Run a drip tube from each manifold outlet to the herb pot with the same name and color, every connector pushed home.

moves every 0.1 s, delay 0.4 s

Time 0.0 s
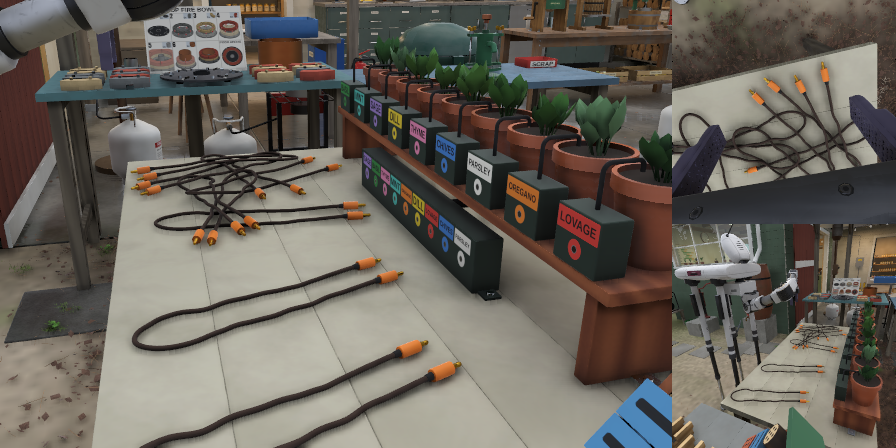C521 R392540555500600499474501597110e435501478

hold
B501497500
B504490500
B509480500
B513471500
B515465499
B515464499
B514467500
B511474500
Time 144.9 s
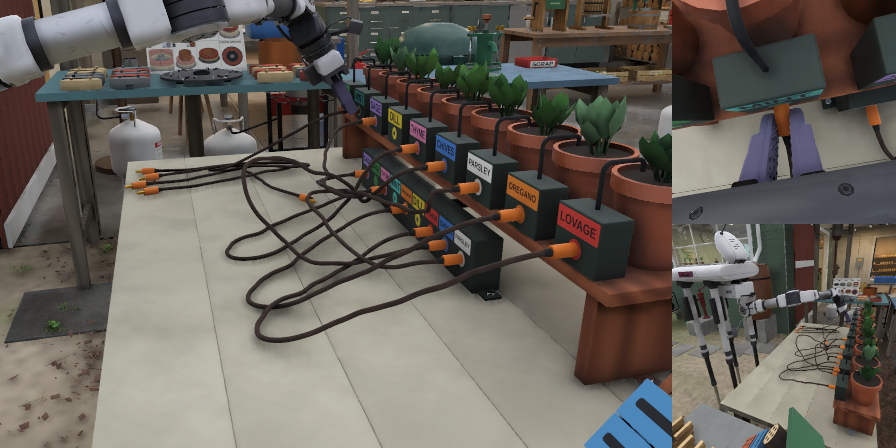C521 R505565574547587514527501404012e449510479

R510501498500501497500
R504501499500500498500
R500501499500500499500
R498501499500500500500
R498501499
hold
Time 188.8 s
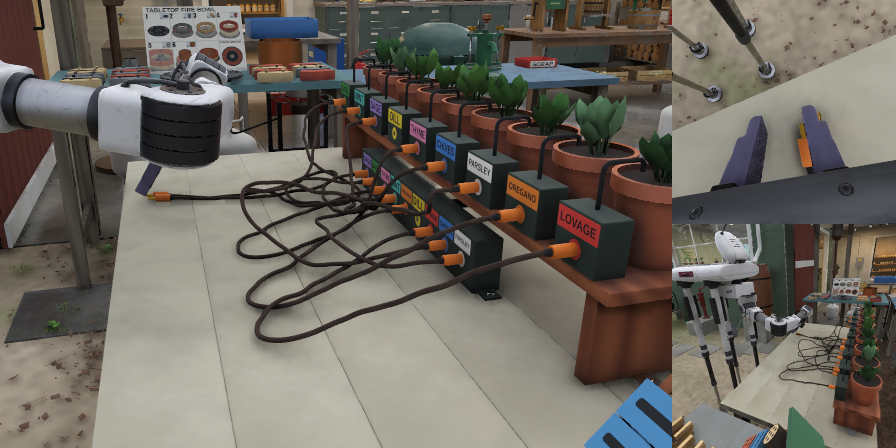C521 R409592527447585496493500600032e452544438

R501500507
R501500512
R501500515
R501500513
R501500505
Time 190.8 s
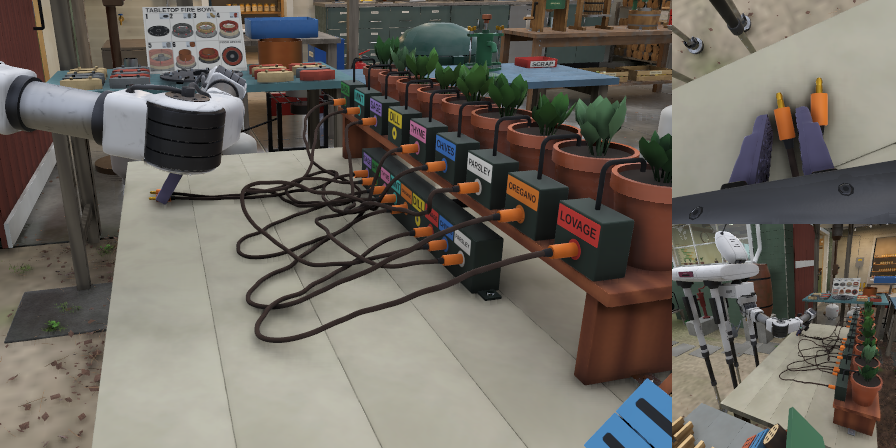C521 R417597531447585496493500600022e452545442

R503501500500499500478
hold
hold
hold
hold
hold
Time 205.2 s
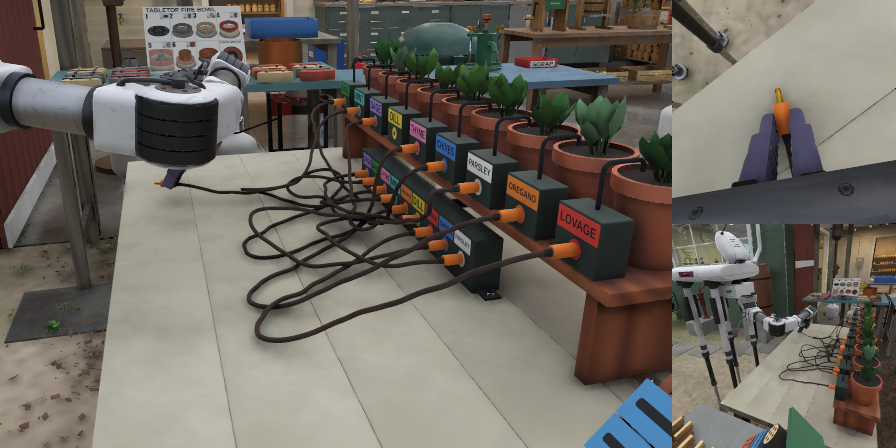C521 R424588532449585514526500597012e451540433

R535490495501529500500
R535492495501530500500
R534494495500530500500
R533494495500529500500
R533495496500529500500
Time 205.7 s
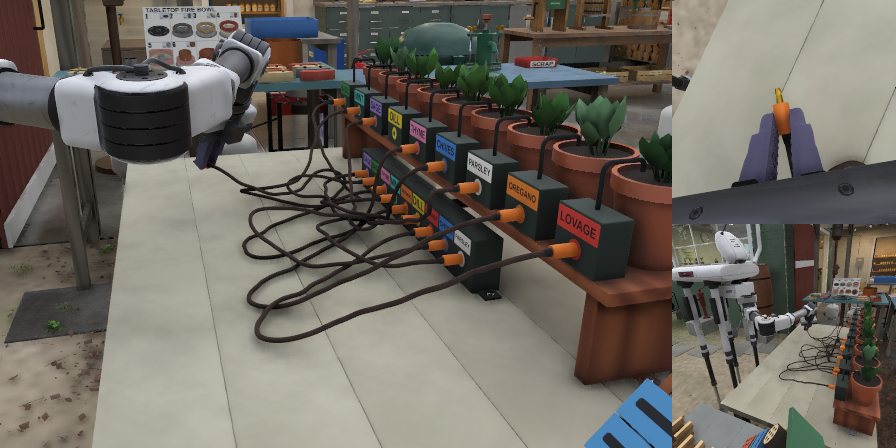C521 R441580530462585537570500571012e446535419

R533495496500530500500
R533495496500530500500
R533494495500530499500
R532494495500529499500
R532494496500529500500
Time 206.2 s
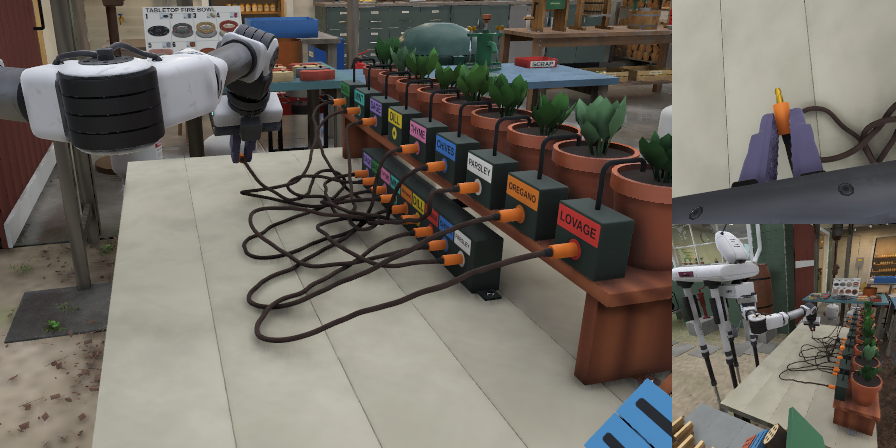C521 R458577528485585551596501527012e442530410

R533494496500530500500
R533493496500530500500
R533493495500530500500
R533493495500530500500
R534492496500530500500
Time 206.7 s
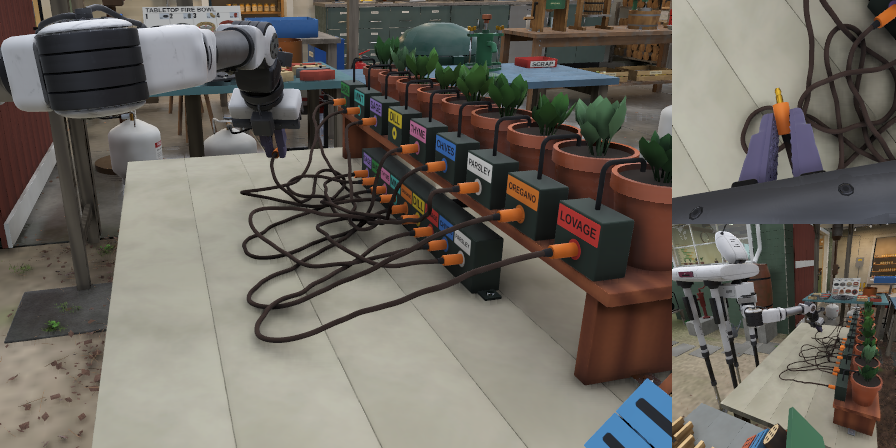C521 R473574526510585552598500481012e440522408

R535492496500530500500
R536492495500530500500
R537491495500530500500
R538491495500529500500
R536491495500527500500
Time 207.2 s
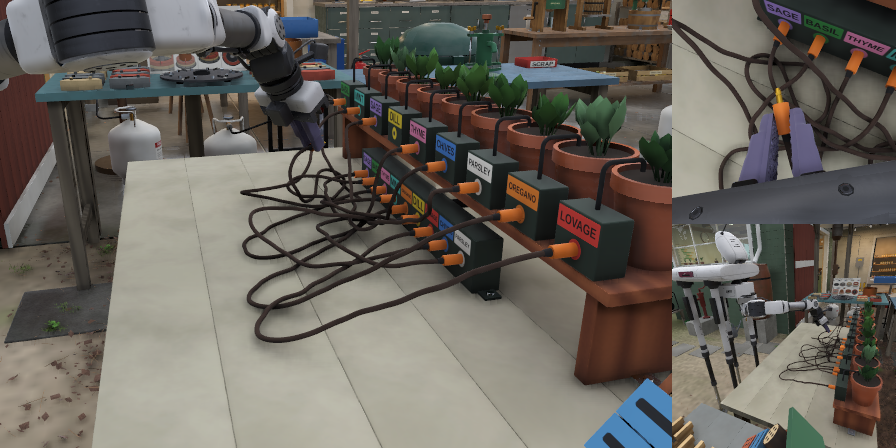C521 R490571524535585540576500435012e441511413

R531492495500522500500
R523494497500516499500
R512497498
R504499499
R501499499500500500500
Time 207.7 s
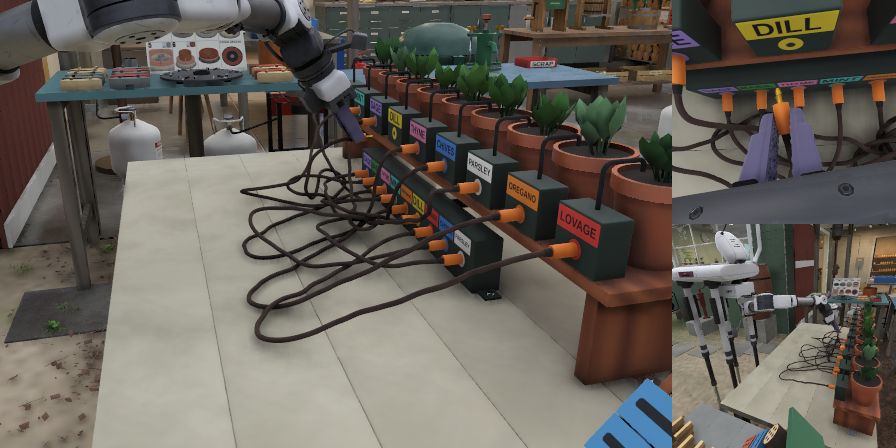C521 R510566522550585518533500406012e446505428

R500500500
hold
R501501501499500501500
R504501501499500502500
R507501502
R509500502500500501500
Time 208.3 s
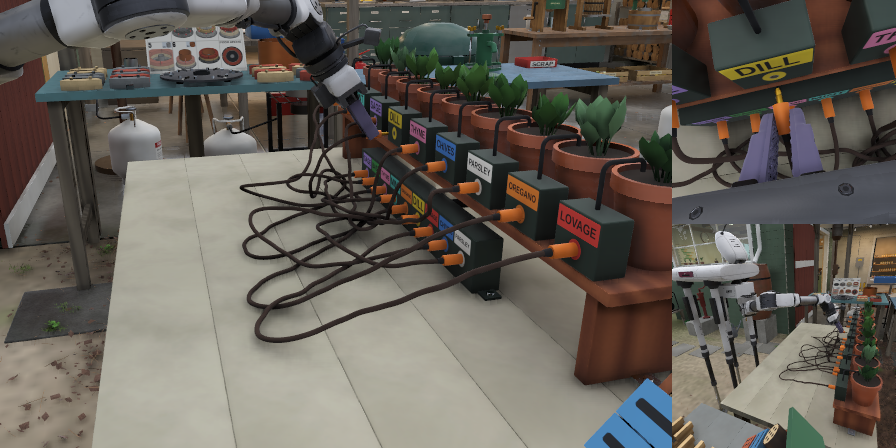C521 R513565521552584514526500403012e446504430

R509500503
R510500502
R512500502
R516500502
R518500502
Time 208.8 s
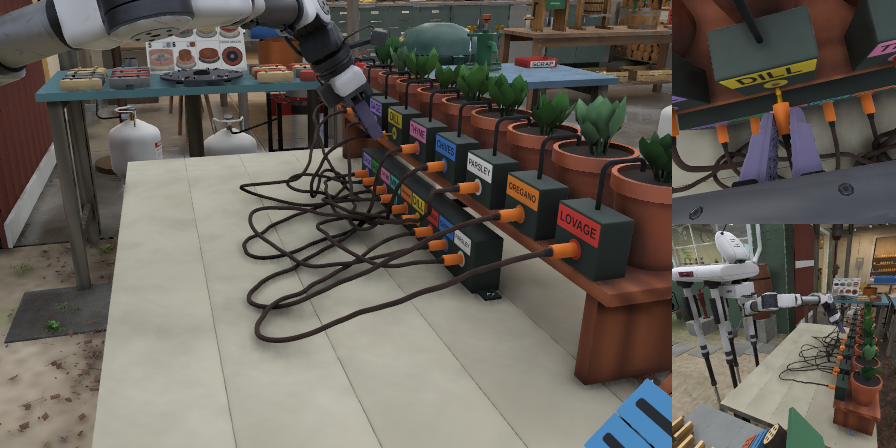C521 R516565522550586513526500403012e448505432

R520500502
R521500502
R519500501501501496500
hold
hold
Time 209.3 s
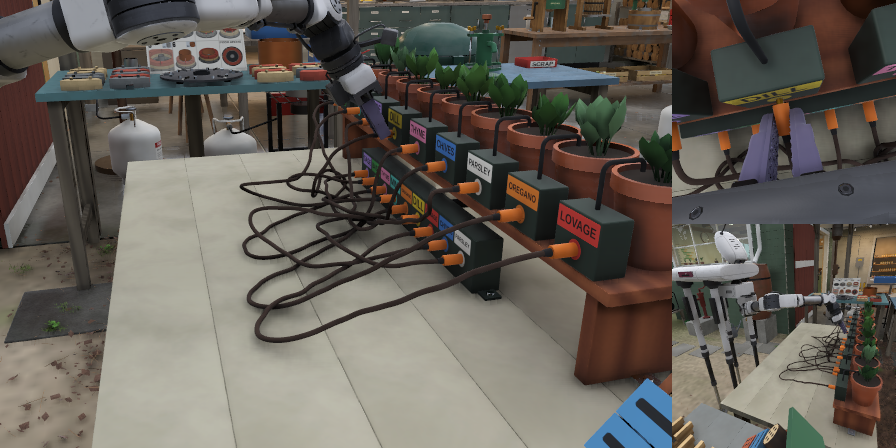C521 R518565523547587513526500404012e449507435

R509500500501501497500
R503500499500500498500
R500500499500500499500
R498500499500500500500
R498500499
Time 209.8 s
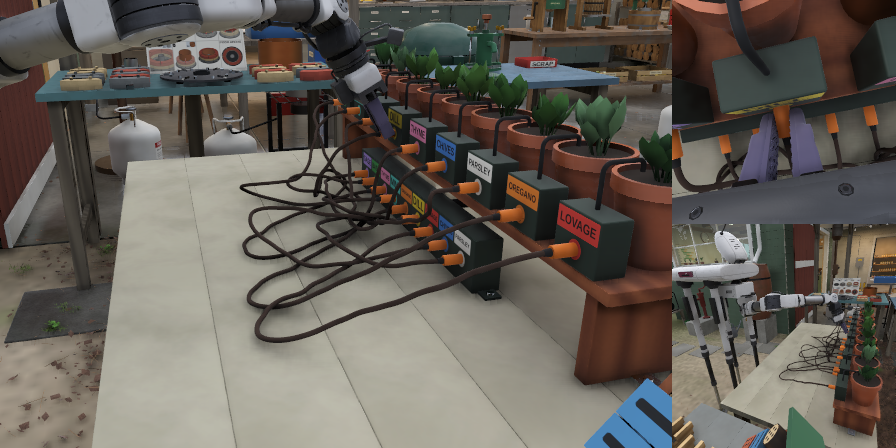C521 R520565523546588512526500404012e449507436

hold
hold
R500499500500500500500
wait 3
R499500500500500500515
hold
hold
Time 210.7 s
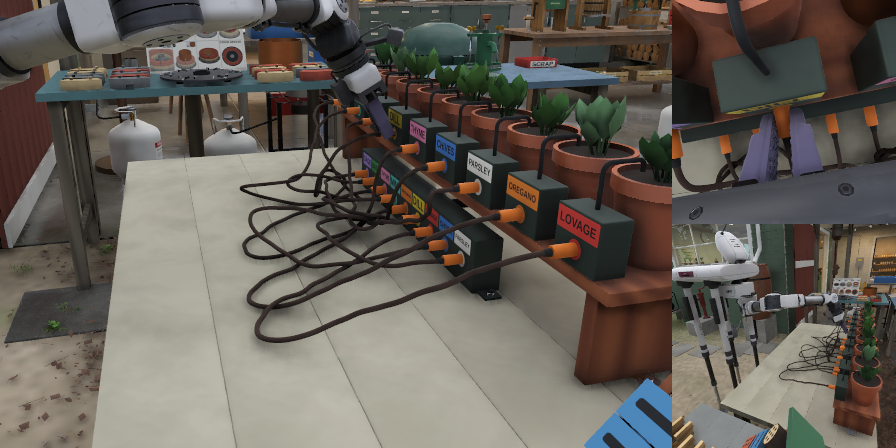C521 R520565523546588513527500404012e449507436

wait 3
R498496499
R492486497
R486474496
R482464495e493486491
R479459495e493491488
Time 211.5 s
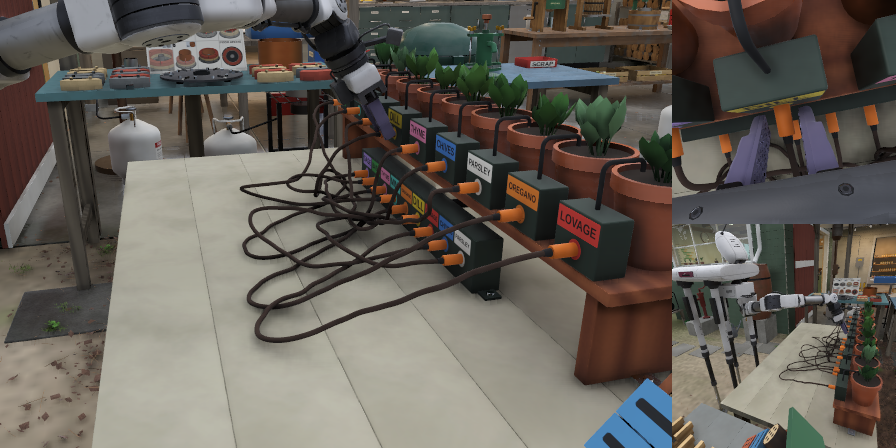C521 R519565523546588513527500404027e449507435

R474458493e493493486
R469459492e493496485
R464462491499500501500e494499485
R465467491e496502487
R472475493e496499490
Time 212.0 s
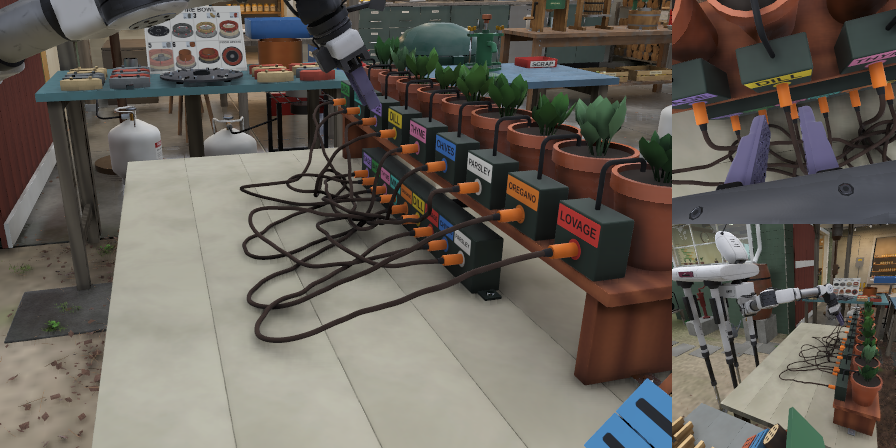C521 R511550521546588513527500404027e446502431

R482484495
R491493498
R497498499
hold
hold
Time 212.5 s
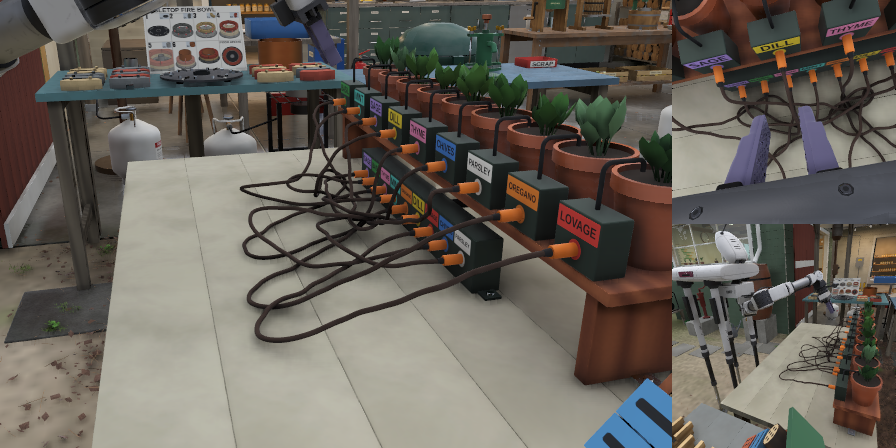C521 R495533517546588512527499404027e442500424

hold
hold
hold
hold
hold
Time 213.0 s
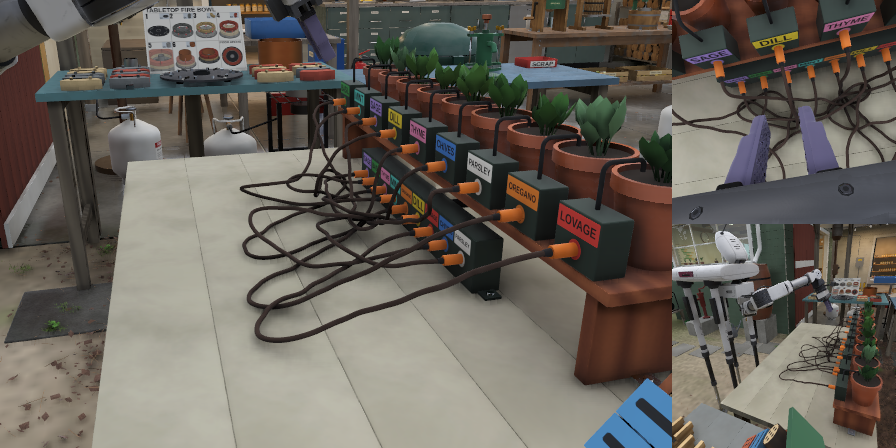C521 R494532516546588512526499404027e442499423

hold
hold
hold
hold
hold
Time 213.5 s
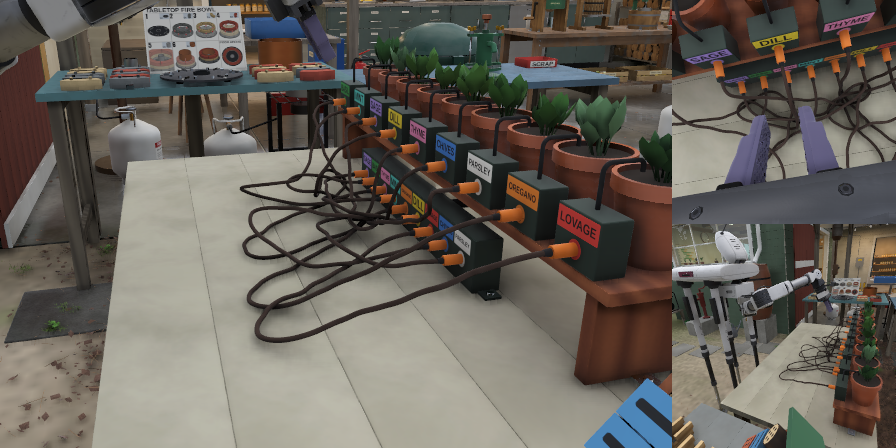C521 R494532516546588512527499404027e442499423

done
